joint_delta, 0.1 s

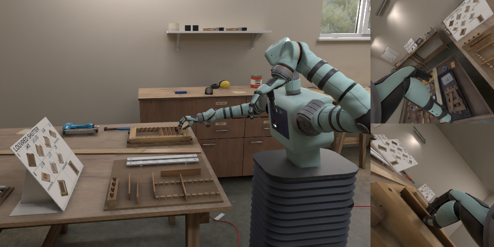R joints -13 67 14 88 -27 16 83, 482 -584 871, 67 0 -74, 74 8 67, 4, tips 13 29 105, 20 46 106, 6 45 106. L joints 150 117 -90 127 146 -131 104, 342 373 1200, 0 0 -100, -94 -34 1, 81, tips 13 10 103, 18 -89 104, 3 -90 105. Torso joints 199. Base. Camera 709 1282 1441, -13 -95 -28, -99 13 0

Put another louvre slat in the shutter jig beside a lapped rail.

R476507518517506496506504t500498500i500503500m500503500 L500500500500501499500500 B500500500
